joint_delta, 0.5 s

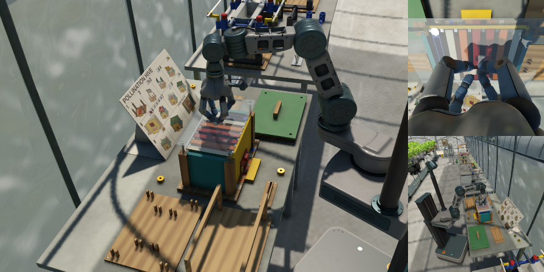R joints 0 -41 18 83 0 79 -28, 529 265 221, 0 0 -100, 35 94 0, 20, tips 0 -20 156, 20 0 157, 0 20 157, -20 0 157. Torso joints 586. Base. Camera -288 1087 1061, 58 -53 -62, -71 -70 -7

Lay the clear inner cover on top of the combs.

R502496501512500487502485t500524486i460500469m500461470r540500469 B500500500
